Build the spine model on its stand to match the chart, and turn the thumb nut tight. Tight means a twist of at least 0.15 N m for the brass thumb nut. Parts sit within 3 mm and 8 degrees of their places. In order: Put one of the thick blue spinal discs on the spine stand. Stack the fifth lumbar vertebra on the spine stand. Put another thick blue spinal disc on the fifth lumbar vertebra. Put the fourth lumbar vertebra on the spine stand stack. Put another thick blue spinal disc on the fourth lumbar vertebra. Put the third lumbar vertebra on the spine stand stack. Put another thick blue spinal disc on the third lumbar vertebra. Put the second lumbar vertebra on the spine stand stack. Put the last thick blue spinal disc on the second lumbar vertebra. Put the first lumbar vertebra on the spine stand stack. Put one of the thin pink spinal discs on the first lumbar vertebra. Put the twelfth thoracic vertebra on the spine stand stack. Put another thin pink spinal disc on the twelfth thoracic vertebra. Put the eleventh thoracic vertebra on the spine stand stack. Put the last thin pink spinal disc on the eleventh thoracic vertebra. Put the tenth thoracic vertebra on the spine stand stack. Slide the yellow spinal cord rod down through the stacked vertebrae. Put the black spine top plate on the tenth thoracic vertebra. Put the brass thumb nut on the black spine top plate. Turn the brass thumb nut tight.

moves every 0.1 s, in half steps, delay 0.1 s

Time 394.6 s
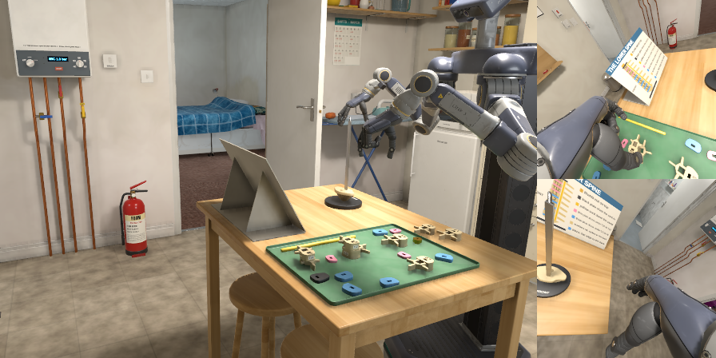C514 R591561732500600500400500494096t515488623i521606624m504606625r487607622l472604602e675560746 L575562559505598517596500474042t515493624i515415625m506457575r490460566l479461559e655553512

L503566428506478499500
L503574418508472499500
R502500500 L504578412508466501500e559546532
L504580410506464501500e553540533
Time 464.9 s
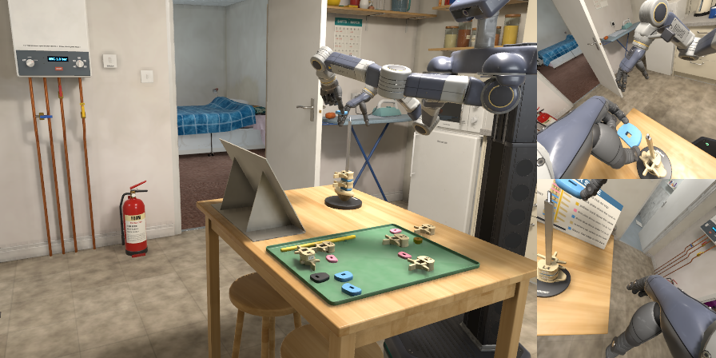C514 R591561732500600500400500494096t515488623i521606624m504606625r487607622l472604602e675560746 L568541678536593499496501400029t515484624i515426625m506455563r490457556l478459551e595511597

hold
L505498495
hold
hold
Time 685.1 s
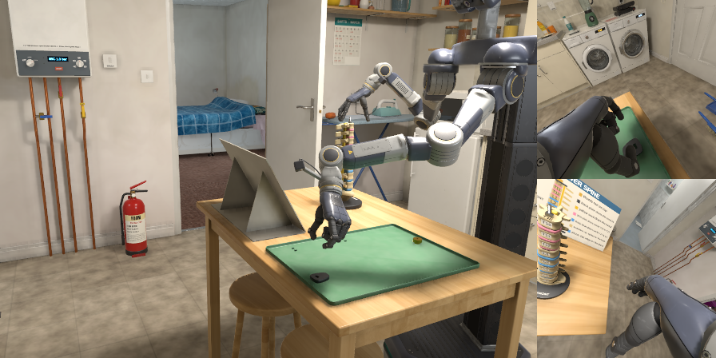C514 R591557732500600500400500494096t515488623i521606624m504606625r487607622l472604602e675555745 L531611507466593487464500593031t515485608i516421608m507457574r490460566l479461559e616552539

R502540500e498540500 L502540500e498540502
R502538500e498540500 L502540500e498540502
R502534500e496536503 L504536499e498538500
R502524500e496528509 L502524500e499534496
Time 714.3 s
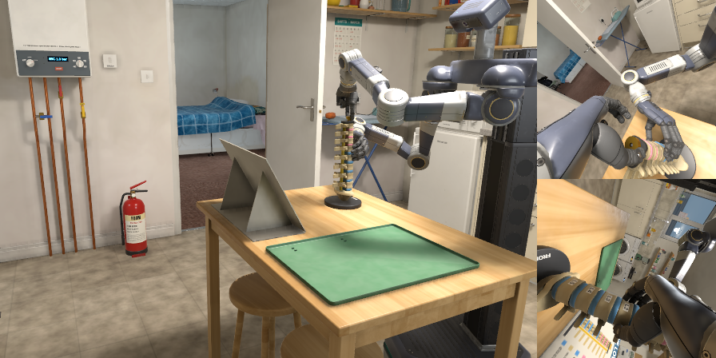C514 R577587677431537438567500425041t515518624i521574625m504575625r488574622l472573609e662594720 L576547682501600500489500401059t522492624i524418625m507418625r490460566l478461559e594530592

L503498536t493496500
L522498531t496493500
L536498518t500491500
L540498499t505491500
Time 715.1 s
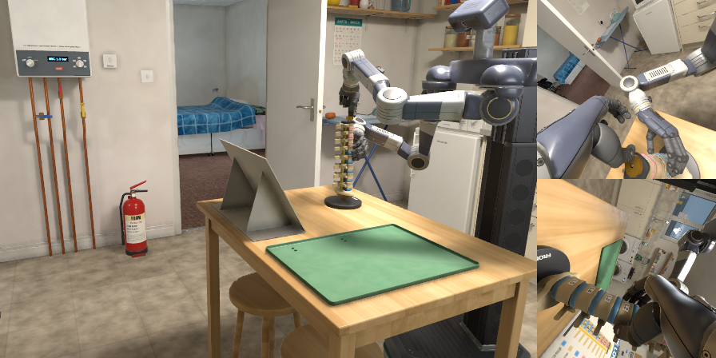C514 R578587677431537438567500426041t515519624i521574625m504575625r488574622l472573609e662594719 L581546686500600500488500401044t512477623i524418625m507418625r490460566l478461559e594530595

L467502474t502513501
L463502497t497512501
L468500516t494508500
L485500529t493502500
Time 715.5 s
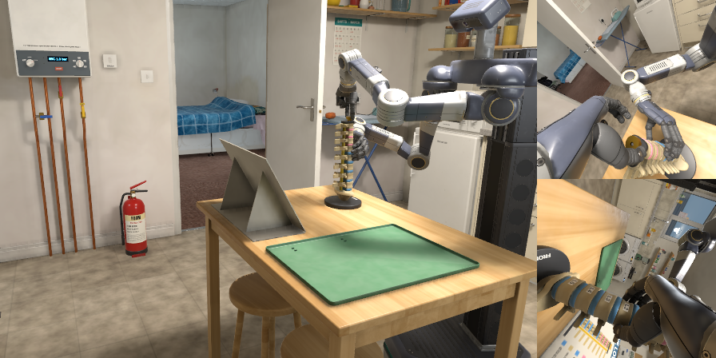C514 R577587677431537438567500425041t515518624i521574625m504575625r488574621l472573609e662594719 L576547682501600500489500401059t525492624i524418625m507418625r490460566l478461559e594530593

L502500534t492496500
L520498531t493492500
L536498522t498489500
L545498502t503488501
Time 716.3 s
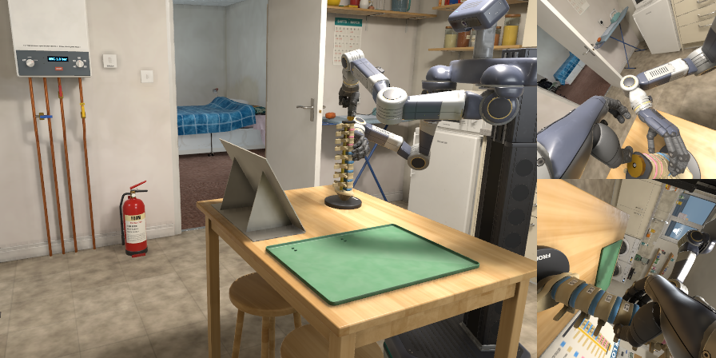C514 R578587677431537438567500426041t515519624i521574625m504575625r488574622l472573609e662594719 L581547686500600500487500401043t508476623i524418625m507418625r490460566l478461559e594530595

L468502469t506514501
L473502472t499516501
L485500474t495515500
L497498484t492509500
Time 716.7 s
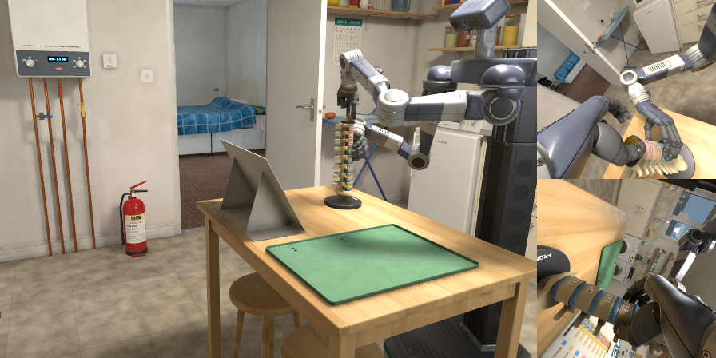C514 R577587677431537438567500425041t515518624i521574625m504575625r488574622l472573609e662594719 L577547680500600500489500401053t526486624i524418625m507418625r490460566l478461559e594531591

Lt493500500
Lt494496500
hold
L501498496500496500500t499496500i499504500m500504500
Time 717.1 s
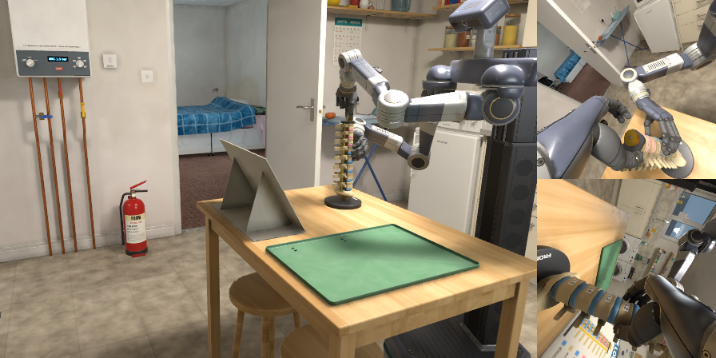C514 R577587677431537438567500425041t515518624i521574625m504575625r488574622l472573609e662594719 L576547678500600500489500401059t516492624i524418625m507418625r490460566l478461559e594532589

L502500487500476500500t500489500i499505500m500505500
L501504482500454500500t500490500i500505500e495500462
L501502486500434500500t500496500i500505500m500505500
L503500493500418500500t500497500i500505500m500505500
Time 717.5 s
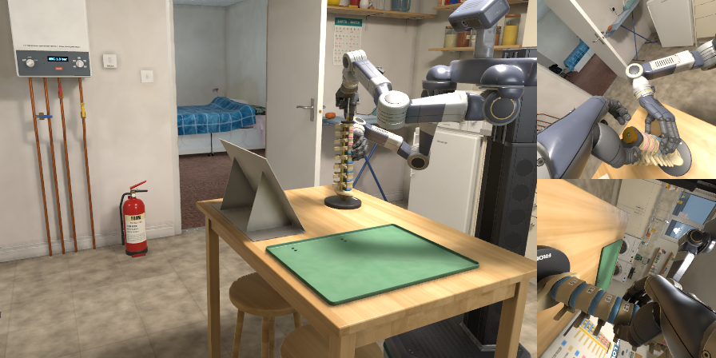C514 R577587677431537438567500425041t515518624i521574625m504575625r488574622l472573609e662594719 L576547677501600500507500400045t515482624i524422625m507422625r490460566l478461559e593532585

L504498499500412500500t500495499i500503500m499503500
L504498499500412500500t500498500i500502500m500502500
L504498499500412500500t500493499i500504500m500504500e503460530
L504498499500410500500t501485497i499509499m500508498r500500497l501500498
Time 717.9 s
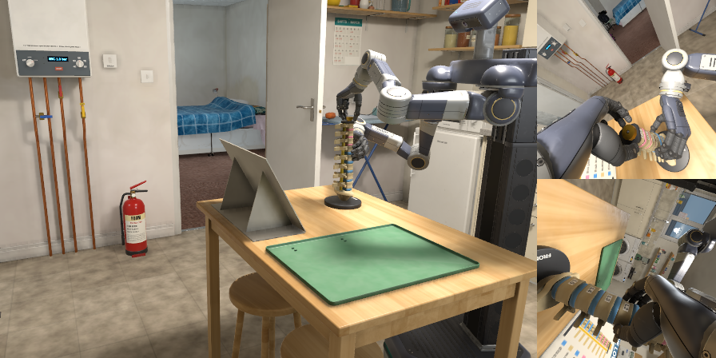C514 R577587677431537438567500425041t515518624i521574625m504575625r488574622l472573609e662594719 L576547676500600500565500424036t515478624i524427625m506427625r490460566l478461559e593527584

L502498500500410500500t500501500i500499500m500499500r500500501l500500501
L502498500500418500500i500497500r500500501
L502498500500450500500t500510502i501495501e512482543
L504500497500482500500t500505501
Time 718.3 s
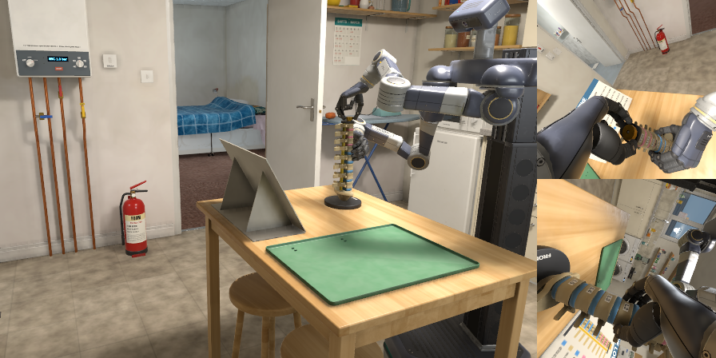C514 R577587677431537438567500425041t515518624i521574625m504575625r488574622l472573609e662594719 L576547676500600500598500481031t515475624i523429625m506429625r490460566l478461559e595520596

Lt500501500
L502498498
hold
Lt500495500i500506499m500504500
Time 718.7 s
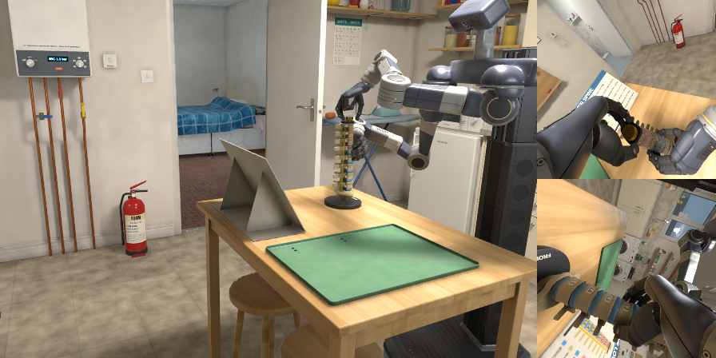C514 R577587677431537438567500425041t515518624i521574625m504575625r488574621l472573609e662594719 L576547676500600500599500489037t515479624i524427626m507427625r490460566l478461560e596519598

Rt501528493l501498500 Lt500489500m500511500
L501500496i500506500m500511500
Lt500496500i500504500m500505500
Lt500502500i500504500
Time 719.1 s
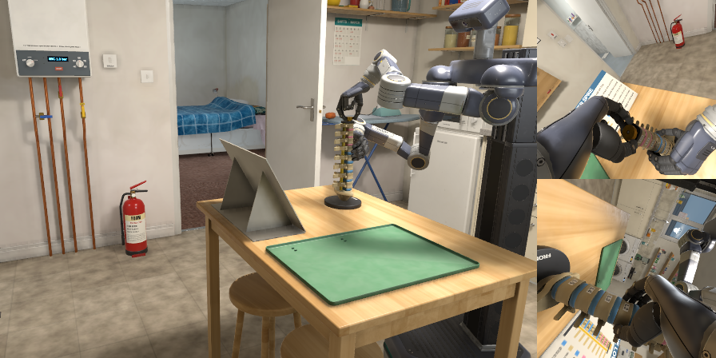C514 R577587677431537438567500425041t515518624i521574625m504575625r488574621l473573609e662594719 L576547676500600500599500488023t515472625i524433625m507435625r490460566l478461560e596519598

Lt500499500i499501500m500501500
L502498498500502500500t501487497i499504499m499506498r500500498l501500498
L502498500500516500500t502478493i498508497m499510496r500500497
L502498500500534500500t501482494i499507498m499508497l501500497
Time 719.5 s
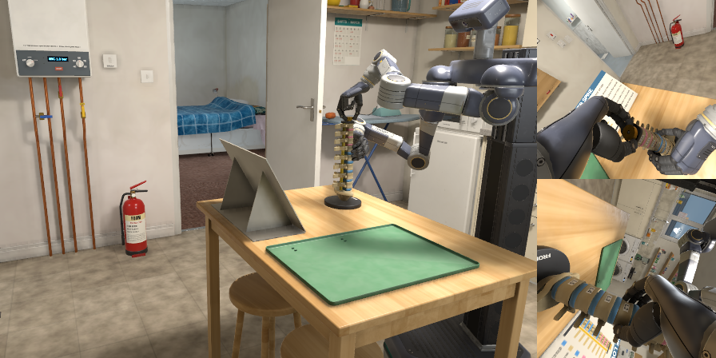C514 R577587677431537438567500425041t515518624i521574625m504575625r488573621l473573609e662594719 L576547676501600500599499486021t515471625i524435625m506436625r490460565l479461559e596519597

L502498500500558500500t502480493i499508497m500509496r500500497l501500497
L502498500502580500500t501478492i499510497m500509496r500500497e487528441
L504498497502592500500t501477492i499511497m500510496r500500497l501500498
L504498497502594500500t501475491m500511496r500500497l500500498e493536452
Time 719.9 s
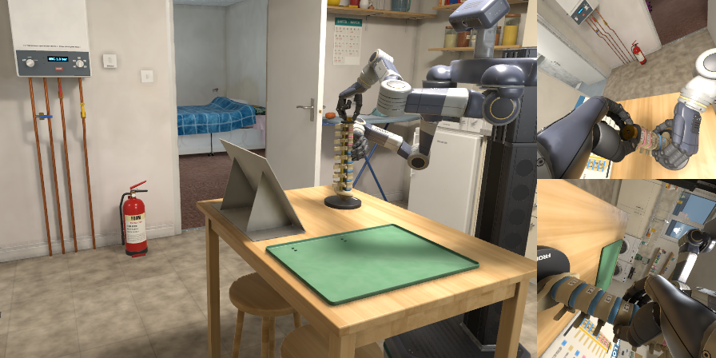C514 R577587677431537438567500425041t515518624i521573625m504574625r488573621l473573609e662594719 L576547676501600500581499441019t516470624i524435625m506438625r490460562l479461556e593523588

L504498499502592500500i498512496m500511495l500500498
L506498499500592502500i498513496m500512495r500499497l500500498
L506498497500594502500l500499498
L506498497500594500500t501474490l500499498
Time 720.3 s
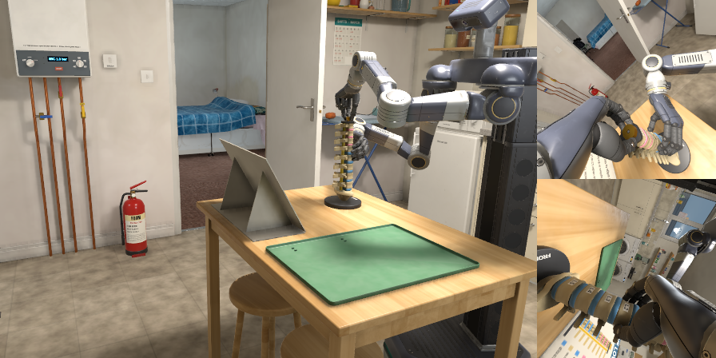C514 R577587677431537438567500425041t515518624i521573625m504575625r488573621l473573609e662594719 L576547676500600500523500403018t516469624i523435625m506437625r490460559l479461553e593531582

L506498497500594500500r499499498
L505498495500592500500
L505498495500588500500
Ri500484497l499499500 L505498495498584500500r500498499l500499499
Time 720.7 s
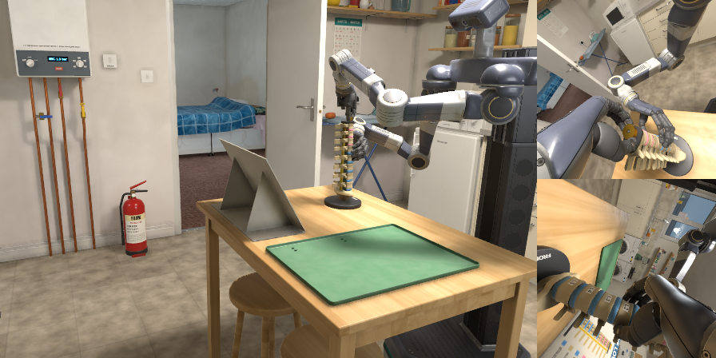C514 R577587677431537438567500425041t515518624i521574625m504575625r488573621l473573609e662594719 L575547676501600501455501411018t516469624i523435625m506437625r490459557l479460552e594531592

L507498495498558500500
L507496493498524500500
L507496493
L507498493498502500500
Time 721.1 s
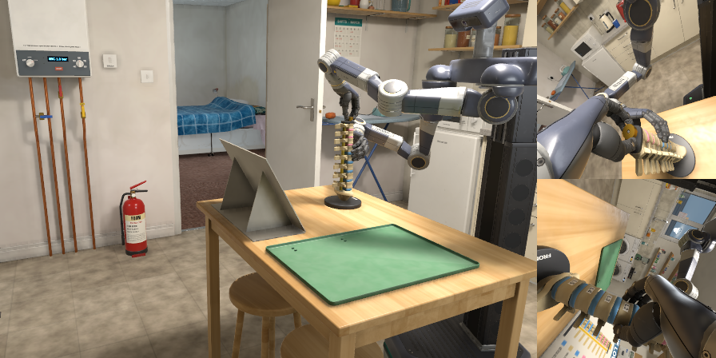C514 R577587677431537438567500425041t515518624i521574626m504575625r488573621l472573609e662594719 L575547676501600501428501431018t516469624i523435625m506438625r490457556l478459551e597524605

hold
L504498497500500500500t500475490
hold
hold
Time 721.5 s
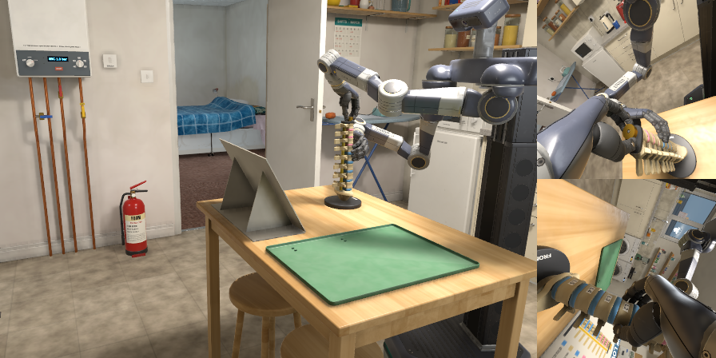C514 R577587677431537438567500425041t515518624i521574626m504575625r488573621l472573609e662594719 L575547676501600502428502431018t516469624i524435625m506438625r490457556l478459551e598524605

hold
hold
L504498497500500500500
Rl501498500
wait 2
Lt499485495i499508498m500507497
Lt500497500i500501500m500501500
Lt500501500i500499500m500499500
Lt500502500i500497500m500497500
Lt500503500i500496500m500496500
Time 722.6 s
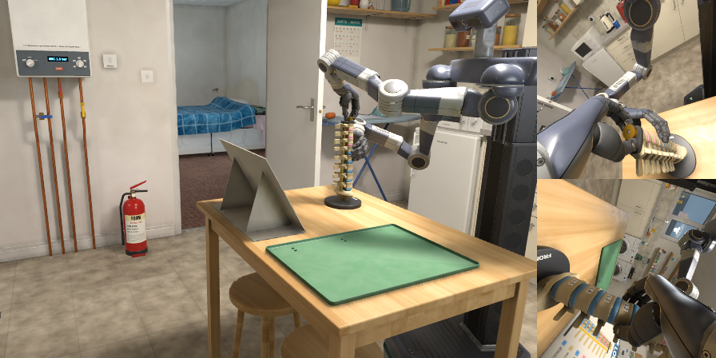C514 R577587677431537438567500425041t515518624i521573626m504575625r488573621l473573609e662594719 L575547677501600502428502431021t516471625i524434625m506437625r490457556l478459551e598524605

Lt500506500i500494500m500493500r500501501l500501501
Lt499507500m500492500r500501502l501502503
L502500498t499505500r500502506l501502505
Lm500497500r500501504
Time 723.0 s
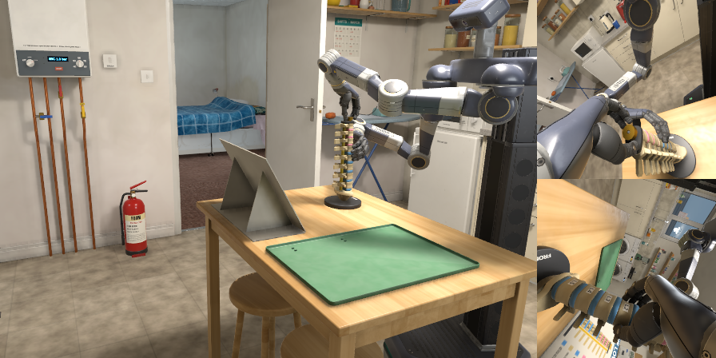C514 R577587677431537438567500425041t515518624i521573626m504575625r488573621l473573609e662594719 L575547676501600502428502431033t516477624i524428625m506430625r490458557l478460552e598524605

hold
L504500497498492502500t499501500r500502503l500500502
L503500495496472503500r500502503
L505498493498446500500r500501503l500500502
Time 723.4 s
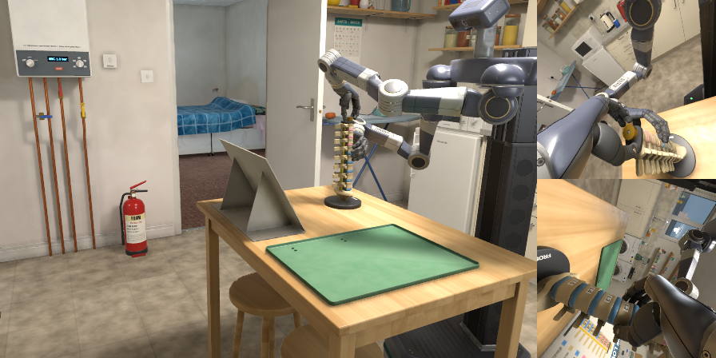C514 R577587677431537438567500425041t515518624i521573626m504575625r488573621l473573609e662594719 L575547676501600501430501429037t515479624i524427625m506427625r490459561l479461556e597525605

L505498493500424500500r500500502l500500502
L503498495500410500500e486532423
L504498499502400500500r500499502l500500502
Rt501525494i499487497m501492498r500497500l499499500 L506498499502396500500
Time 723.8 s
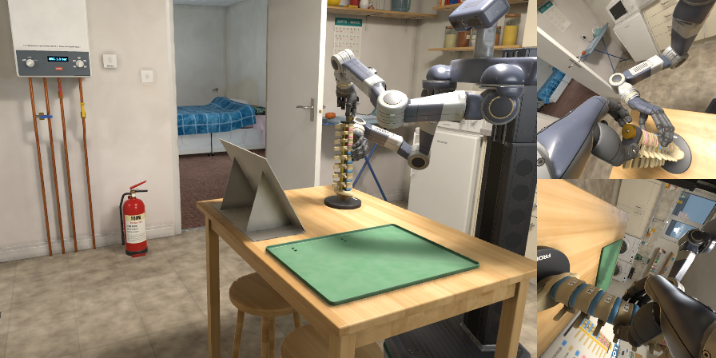C514 R577587677431537438567500425041t515518624i521573626m504574625r488573621l473572609e662594719 L575548676500600499476499403037t515479624i524427625m506427625r490461565l478461558e594532590

Rt500522495i499488497m501493498 L506498499500398498500
Rt500521496i499489498 L504498499500398498500e497468496
Rt501524495i499487497e498500502 L504498501500396500500
Rt501522496i499489498 L504496499500396500500
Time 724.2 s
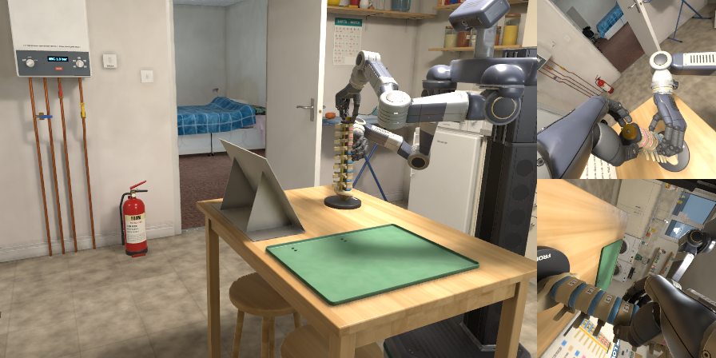C514 R577587677431537438567500425042t515517624i521573625m505574625r487573622l472573609e662594719 L576548676501600499552499414037t515479624i524427625m506427625r490460566l478461560e593530583

Rt501521496m500494499 L504496499502396500500
Rt501524494i500488497m500493498r500496499l500498500 L504500499502402500500
Rt501527493i500486497m500492498 L502498500500438500500
Rt501530492i500485496 L502498498498478500500
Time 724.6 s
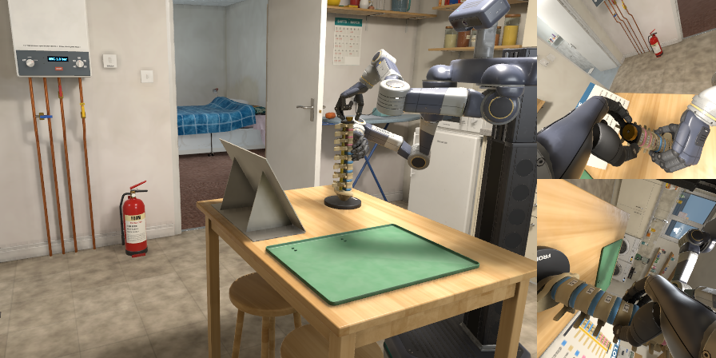C514 R577587677431537438567500425042t515517625i521573625m504574625r487573622l472572609e662594719 L576547676500600501597500475037t515479624i524427625m506427625r490460566l478461560e595522595

hold
Rm500491497 L504500497500500500500
hold
Lt500496500i500504500m500504500
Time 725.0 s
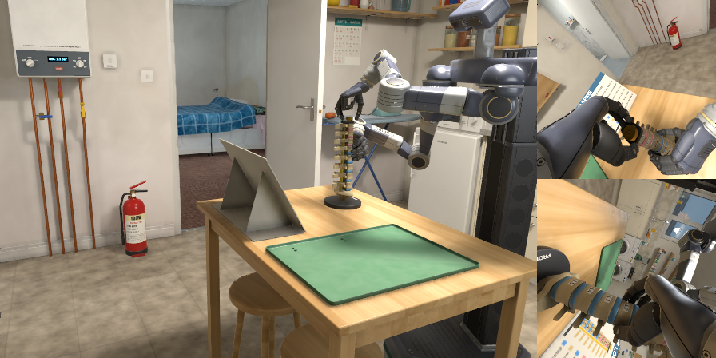C514 R577587677431537438567500425041t515518624i521573625m504574625r487573622l472572609e662594719 L576547676500600500599500485037t515479624i524427625m506427625r490460566l478461560e595522597

Lt500489500i500511500m500512500
Lt501493499i500503499m500503499r500500499l501500499
Lt500498500i500502500m500502500r499500500l501500500
Lt500499500i500502500m500501500
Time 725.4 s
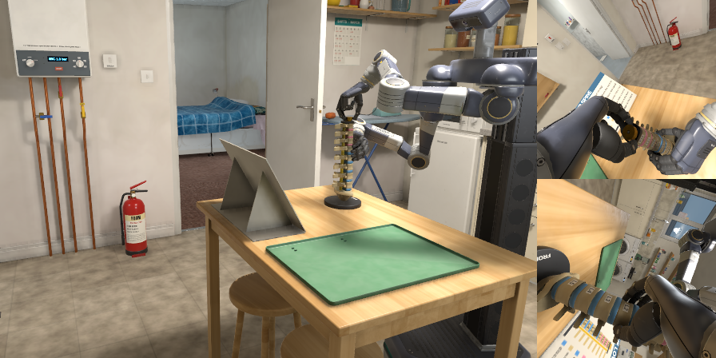C514 R577587677431537438567500425041t515518625i521573625m504574625r487573622l472572609e662594719 L576547676500600500599500485023t515472624i524434626m506435625r490460566l478461560e595522598

Lt501488497i499508499m500508498r500500499l500500499
Lt502478493i498513497m499513496r500500497l500500497
Lt503473490i498515495m499513495l501500497
L502498498500502500500r500500497
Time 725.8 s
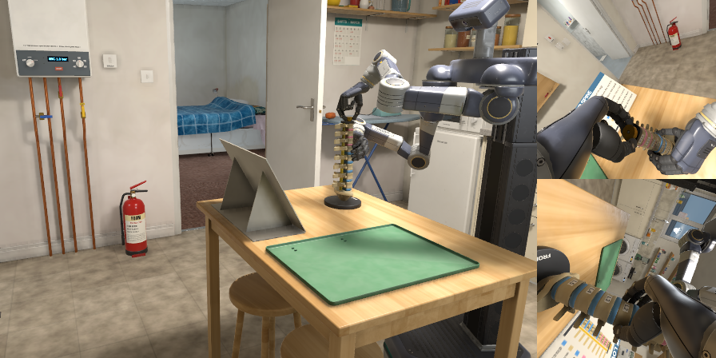C514 R577587677431537438567500425041t515518625i521573625m504574625r487573622l472572609e662594719 L576547676500600500599500485020t515470624i524435626m506437625r490460565l479461558e595522598

L502498498500516500500t503474490i498516495r500500497l501499498
L502498500500534500500i498515495l500500498
L502498500500560500500r500500497l500500498
L504498499502584500500t501474490r500499497l500500498e489526437
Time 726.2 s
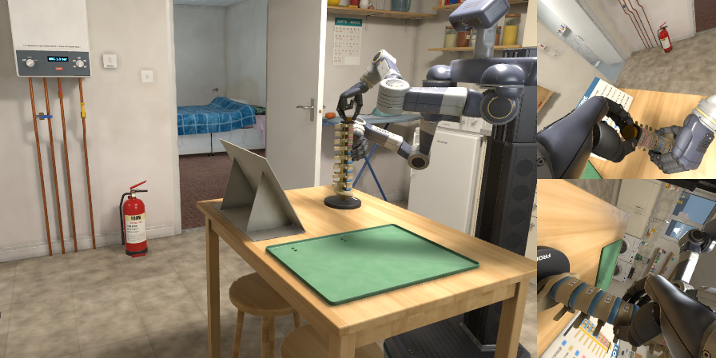C514 R577587677431537438567500425041t515518625i521573625m504574625r487573622l472572609e662594719 L576548676500600500596500472018t516470624i524435625m505438624r490460561l479460555e595523595

L504498497502594500500
L504498497500594500500r500499497l500499498
L504498499500594500500
L504498497502596500500
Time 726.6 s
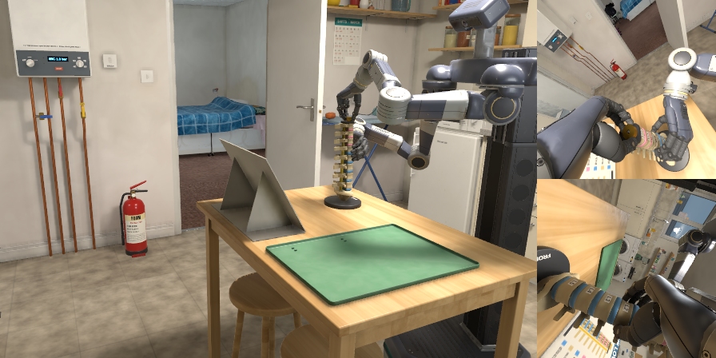C514 R577587677431537438567500425041t515518625i521573625m504574625r487573622l472572609e662594719 L576547676501600500558499419017t517469624i524435625m505438624r490459558l478460553e593529584

L506498497502596502500t499475490r500499499l500499499e503516514
L506498497500596502500
L506498497500596500500
L506498497500596500500r500499499l500499499
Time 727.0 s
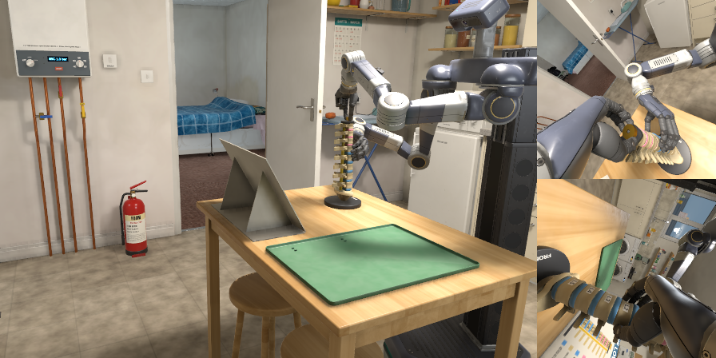C514 R577587677431537438567500425041t515518624i521573625m504574625r487573622l472572609e662594719 L575547676500600500490500401017t517469624i524435625m505438624r490458557l478459552e593533587

L505498495500586502500
L505498495500574502500
L505498495498562500500
L505498495498534500500
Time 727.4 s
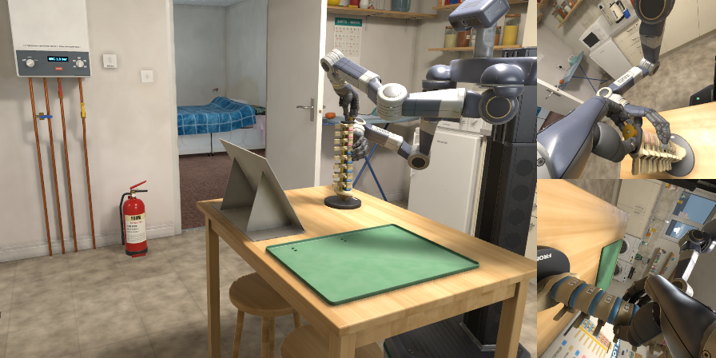C514 R577587677431537438567500425041t515518624i521573625m504574625r487573622l472572609e662594719 L575548676501600501432501427017t516469624i525436625m505438625r490458556l478458551e597526603

L505498493498510502500
hold
L505498493
L504498497500500500500t499475490i497515495
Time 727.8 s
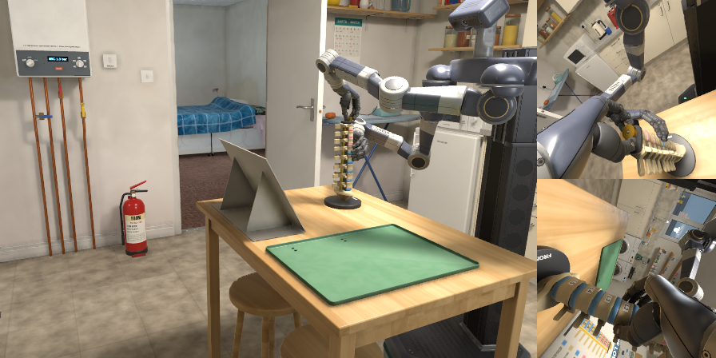C514 R577587677431537438566500425041t515518624i521573625m504574625r487573622l472572609e662594719 L575548676501600501422501438017t516469624i525436625m505438625r490458556l478458551e599522609

hold
hold
hold
Ri499485497m500492498r501496499l501498499 Lt499481494i498512497m501508497
Lt499493498i499504499m500503499
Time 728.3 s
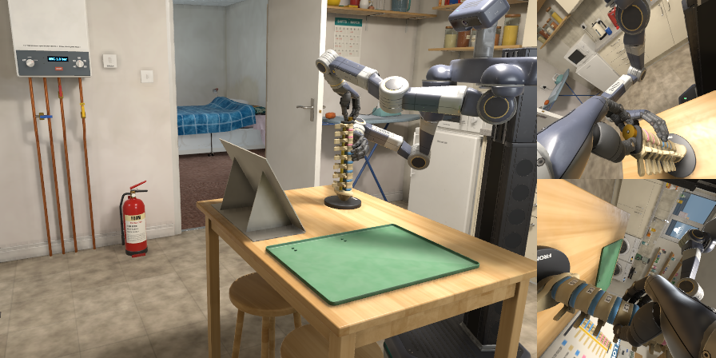C514 R577587677431537438566500425041t515518624i521573625m504574625r487573622l472572609e662594719 L575548676501600501422502438017t516469624i524436625m505438625r490458556l478458551e599522609

Lt500501500i500499500m500499500
Lt500502500i500498500m500498500
Lt500503500i500497500m500497500
Lt500503500i500496500m500496500
